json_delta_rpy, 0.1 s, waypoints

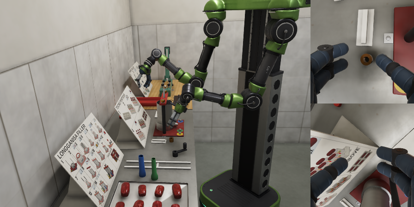R 443 -543 1054, 20 -12 -97, -98 -10 -19, 38, tips 0 -28 145, 12 27 147, -12 27 147. L 498 -150 911, 49 -16 -86, -67 -70 -25, 36, tips 0 27 145, 12 -26 147, -12 -26 146. Base. Camera 1316 943 1567, -51 -78 -36, -83 56 -5

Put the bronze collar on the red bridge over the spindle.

{"right": {"position": {"x": -0.4, "y": -0.3, "z": 0.0}, "rotation": {"roll": 0.1, "pitch": 0.2, "yaw": -0.5}, "thumb": {"thumb_x": 0.0, "thumb_y": 0.1, "thumb_z": 0.0}, "index": {"index_x": 0.0, "index_y": -0.2, "index_z": 0.0}, "middle": {"middle_x": 0.0, "middle_y": -0.2, "middle_z": 0.0}}, "left": {"position": {"x": 3.6, "y": 5.1, "z": -27.8}, "rotation": {"roll": 5.6, "pitch": 22.8, "yaw": 28.8}, "grip": 0.29, "thumb": {"thumb_x": 0.0, "thumb_y": 0.6, "thumb_z": -0.4}, "index": {"index_x": 0.0, "index_y": -0.6, "index_z": 0.2}, "middle": {"middle_x": 0.0, "middle_y": -0.3, "middle_z": 0.1}}}
